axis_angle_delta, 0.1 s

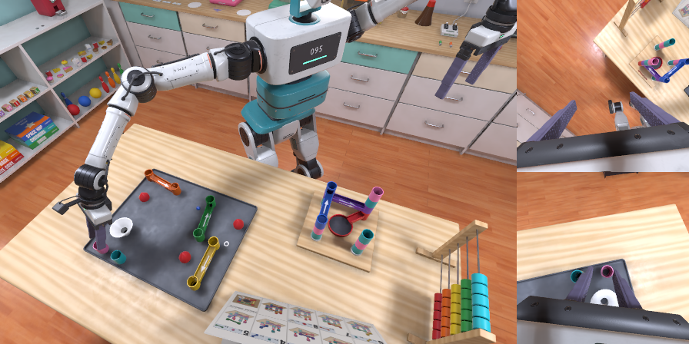R 209 -869 92, 11 -38 -92, -96 -27 0, 47. L 496 245 439, 0 0 -100, 0 -100 0, 128. Base. Camera 796 -585 899, -54 30 -78, 50 87 -2

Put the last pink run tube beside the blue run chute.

right position: -0.7 -1.5 -0.7; rotation: -0.72 -0.17 -0.67 2.6
left position: 0.0 0.0 0.0
base: 0.0 0.0 0.0
